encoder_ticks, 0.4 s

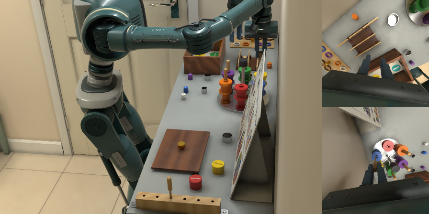R joints 93 23 -83 68 -90 98 -32, 568 -138 223, 0 1 -100, -97 23 0, 12. L joints 90 39 -94 86 -89 86 -9, 520 206 141, 0 0 -100, -83 -55 0, 29. Torso joints 454. Base. Camera 284 -1763 1009, -5 86 -52, 100 1 -8
3105,2314,1104,2819,1019,3165,1682,12,3077,2497,977,3031,1031,3031,1941,29,454,0,0,2048

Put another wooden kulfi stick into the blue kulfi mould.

3102,2286,1092,2805,1012,3169,1694,0,3077,2496,977,3031,1031,3031,1941,29,454,0,0,2048
